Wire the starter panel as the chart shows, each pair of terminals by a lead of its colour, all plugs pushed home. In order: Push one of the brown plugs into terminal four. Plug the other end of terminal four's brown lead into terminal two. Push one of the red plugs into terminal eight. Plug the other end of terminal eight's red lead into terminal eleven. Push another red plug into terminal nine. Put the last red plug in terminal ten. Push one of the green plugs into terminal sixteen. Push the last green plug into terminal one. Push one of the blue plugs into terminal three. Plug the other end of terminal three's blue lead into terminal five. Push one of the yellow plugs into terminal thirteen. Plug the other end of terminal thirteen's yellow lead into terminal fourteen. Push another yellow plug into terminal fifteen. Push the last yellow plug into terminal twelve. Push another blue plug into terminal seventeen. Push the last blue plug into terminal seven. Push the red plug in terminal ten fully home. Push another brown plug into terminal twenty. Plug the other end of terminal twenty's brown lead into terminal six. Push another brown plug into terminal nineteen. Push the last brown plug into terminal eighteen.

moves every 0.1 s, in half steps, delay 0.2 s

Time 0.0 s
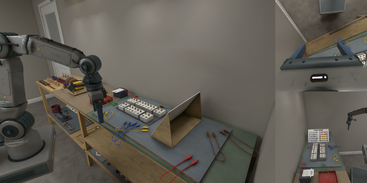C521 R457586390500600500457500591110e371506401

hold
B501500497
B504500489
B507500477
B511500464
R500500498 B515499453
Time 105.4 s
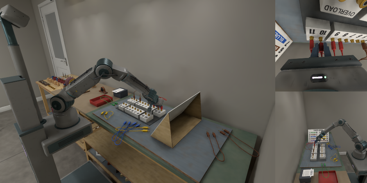C521 R542639512533570563412500547016e455546453

R498532500
hold
R498526500
R498512500
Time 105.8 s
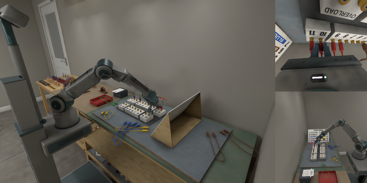C521 R542640512534570563412501547016e456546452

R498500500
R498498500
hold
hold
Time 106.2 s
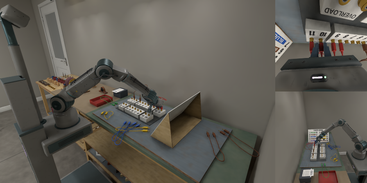C521 R542640512534571562412500547016e455546453

R498504500
R499512498
R499520498
R499526498
R498530500
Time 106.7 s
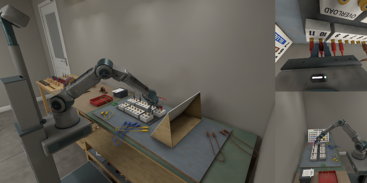C521 R542640512534570563412501547016e455546453

R498532500
hold
R498528500
R498516500
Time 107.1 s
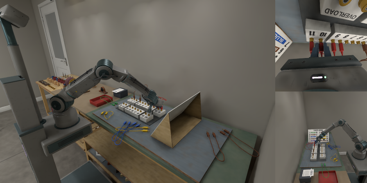C521 R542640512534570563412501547016e456547452

R498502500
R498498500
hold
hold
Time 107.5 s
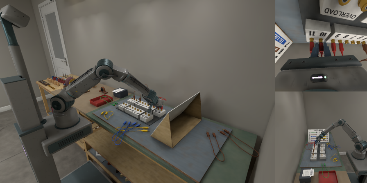C521 R542640512534571562412501547016e455546453

R498498500500498502510
R499498498500498502504
hold
hold
hold
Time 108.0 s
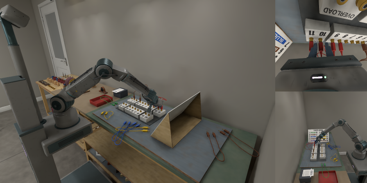C521 R542640512533571562412500547020e455546453

hold
hold
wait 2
R489468485498498501500
R479434474495496503500
